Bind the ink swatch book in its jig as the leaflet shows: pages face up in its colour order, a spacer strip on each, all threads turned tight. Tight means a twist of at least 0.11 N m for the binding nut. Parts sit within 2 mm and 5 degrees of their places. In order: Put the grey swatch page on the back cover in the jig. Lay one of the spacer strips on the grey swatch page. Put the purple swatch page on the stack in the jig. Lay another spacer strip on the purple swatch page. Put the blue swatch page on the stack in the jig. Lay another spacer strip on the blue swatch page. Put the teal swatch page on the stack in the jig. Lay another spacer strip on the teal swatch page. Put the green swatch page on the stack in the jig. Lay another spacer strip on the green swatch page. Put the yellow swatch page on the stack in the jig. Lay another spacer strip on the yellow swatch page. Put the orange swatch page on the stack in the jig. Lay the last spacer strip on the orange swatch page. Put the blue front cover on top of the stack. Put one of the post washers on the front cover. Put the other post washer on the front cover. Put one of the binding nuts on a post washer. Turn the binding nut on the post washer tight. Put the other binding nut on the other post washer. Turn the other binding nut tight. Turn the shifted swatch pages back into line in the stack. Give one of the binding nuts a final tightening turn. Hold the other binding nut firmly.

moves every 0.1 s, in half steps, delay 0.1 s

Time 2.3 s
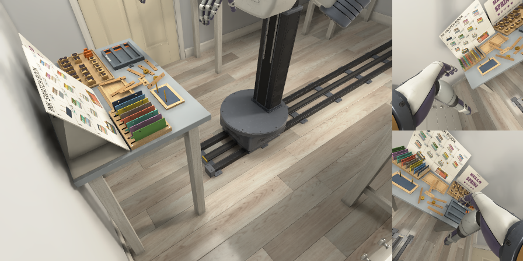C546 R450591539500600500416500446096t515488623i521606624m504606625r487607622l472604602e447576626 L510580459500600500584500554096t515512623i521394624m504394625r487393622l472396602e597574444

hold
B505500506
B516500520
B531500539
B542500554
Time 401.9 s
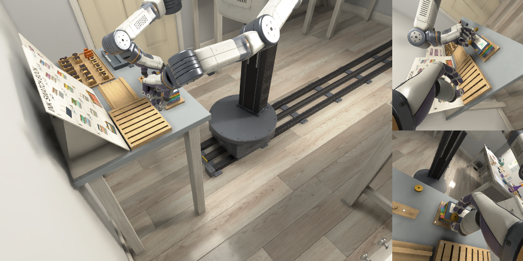C546 R449645466501600500592499540028t515525624i524568625m507568626r490540566l479539559e464589523 L459628411469595492553511416013t515467625i524440625m507439626r490460566l479461560e541594448

R499500498501500502500
hold
Rt500504500i500496500m500494500
hold
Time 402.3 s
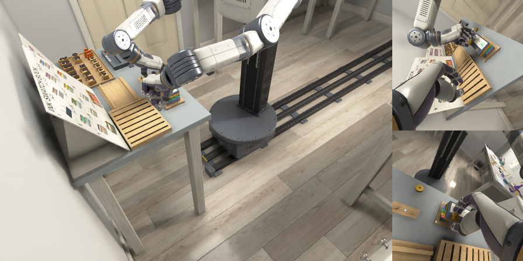C546 R449645466500600500592500540028t515525624i524568625m507568626r490540566l479539559e464589523 L459628411469595492553511416013t515467625i524440625m507439626r490460566l479461560e541594448

Rt500504500i500496500m500494500
Rt500499500i500495500m500496500
Rt500502500i500499500m500498499
Rt500507498i499499499m499496498r500501498l500500498
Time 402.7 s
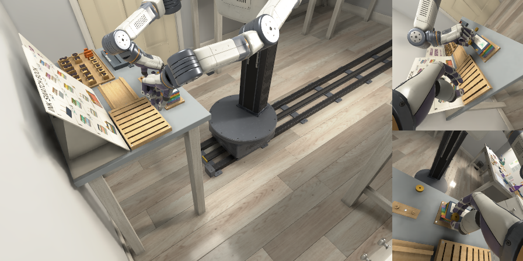C546 R448645466500600500592500540020t515527624i524562625m507563626r490540566l479539559e464589523 L459628411469595492553511416013t515467625i524440625m507439626r490460566l479461560e541594448

Rt501511498i499498499m499496498r500500497
Rt501510497r500500497l501500497
R499502498500506500500i500496499m500494498r500500497e474502514
R500500500500516500500t500506499i500498500m500496499r500500497l501501498
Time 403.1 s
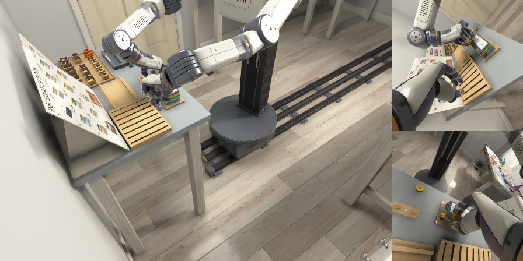C546 R448645466500600500592500538018t516530624i523562625m506562625r490540562l479539556e462589524 L459628411469595492553511416013t515467625i524440625m507439626r490460566l479461560e541594448

R501500502500524500500m500496498r500500497l500500498
R501500502500528500500t500507498i499497499m500496498r500500497l500500498
R500500500500528500500t501509498m500495498l500500498
R500500500499528498500r500501497l500501498
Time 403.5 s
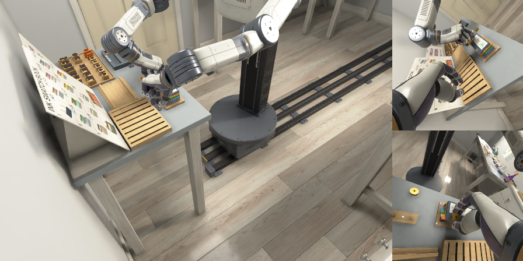C546 R448645467499600501598501522018t514529624i523562625m506562625r490540559l479540554e449590533 L459628411469595492553511416013t515467625i524440625m507439626r490460566l479461560e541594448

R500500500499528498500l500501498
R500500500499528498500
R500500500500544500500r500501499l500501499
R500500500498576501500e428510588
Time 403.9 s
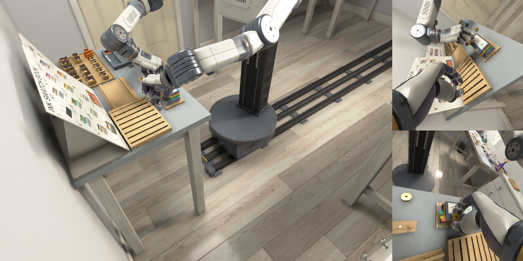C546 R448645466500600501600500498018t514529624i523562625m506562625r490541557l478541552e441592541 L459628411469595492553511416013t515467625i524440625m507439626r490460566l479461560e541594448

R500500500498600501500
R499500503499612498500t502509497r499501499e430494611
R501500502499610498500
R503500501497598499500
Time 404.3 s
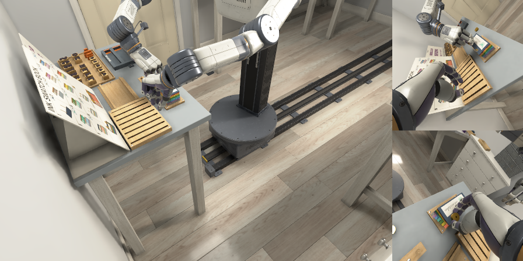C546 R448645467500600501573501432017t514530624i523562625m506562625r490542556l478541551e427591561 L459628411469595492553511416013t515467625i524440625m507439626r490460566l479461560e541594448

R503500501498588501500
R502500499500582500500e486452528
R502500499500578500500
R502502499500574500500
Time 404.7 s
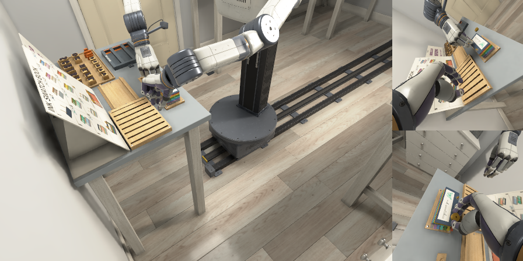C546 R449645467500600501529500404017t514530624i523562625m506562625r490542556l478542551e424585568 L459628411469595492553511416013t515467625i524440625m507439626r490460566l479461560e541594448

R502502499501576502500e502484495
R500502500501580502500
R501502497501586502500
R501502497501596502500t504508499i500496499m500494498r500501500e523496448 Le501498502
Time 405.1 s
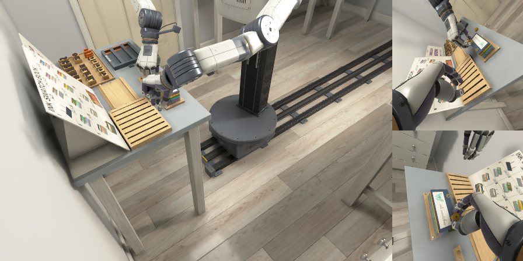C546 R449645467501600500468500405017t514530623i523562625m506563625r490542556l478542551e424580566 L459628411469595492553511416013t515467625i524440625m507439626r490460566l479461560e541595448

R501502497501606502500
R501502497501612502500e543500417
R501502497503616501500
R503500497503616501500
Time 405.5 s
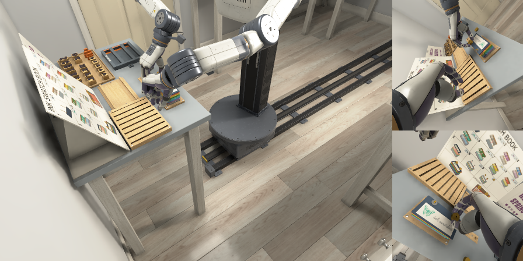C546 R448645467502600499412501453017t515530624i524562625m506563625r490543556l478542551e432581552 L459628411469595492553511416013t515467625i524440625m507439626r490460566l479461560e540594448

R503500497503616501500e566522413
R503500497503616503500
R503500497503610503500e574508425
R504500498503574501500
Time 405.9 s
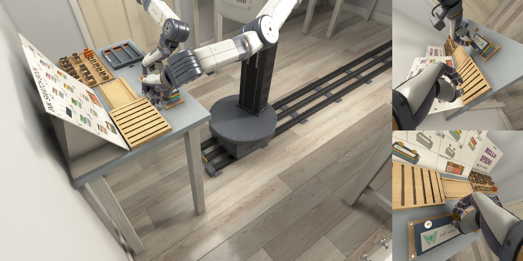C546 R448645466501600499405501531017t515531624i524562625m506563626r490543556l478542551e445585536 L459628411469595492553511416013t515467625i524440625m507439626r490460566l479461560e540594448

hold
hold
hold
hold
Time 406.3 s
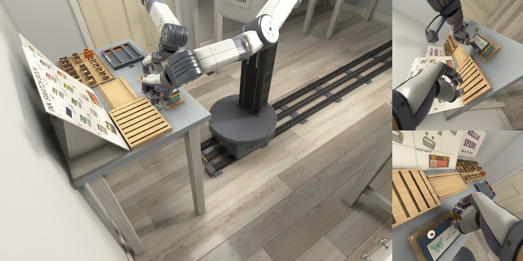C546 R448645466500600499410501543017t516531624i524563625m506563626r490543556l478542551e448585534 L459628411469595492553511416013t515467625i524440625m507439626r490460566l479461560e540594448

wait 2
Rt501506498m500495498
Rt500502499i499499499m500498499
Rt500499500i500501500m500501500
Rt500497500i500503500m500503500
Rt500496500i500504500m500504500
